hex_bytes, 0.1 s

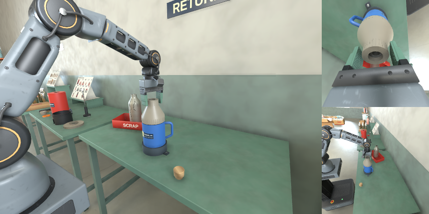R -46 150 658, 0 100 -1, -82 -1 -58, 68. Camera 399, -1 26 97, 100 4 0

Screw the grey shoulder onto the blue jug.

7FF7FF8057FD7FF7B5471
